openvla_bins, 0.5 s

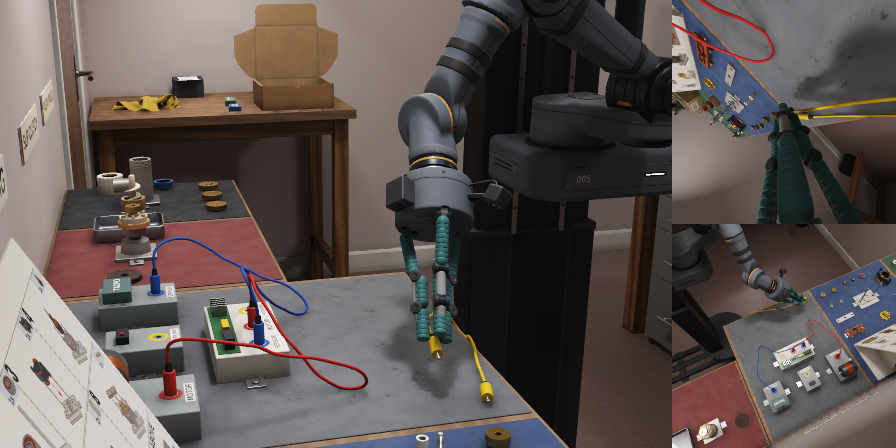R 120 126 1017, -3 89 -45, -17 43 88, 16. Base. Camera 487, -1 -96 -29

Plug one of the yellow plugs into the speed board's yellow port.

99 104 145 178 79 153 0 128 128 128
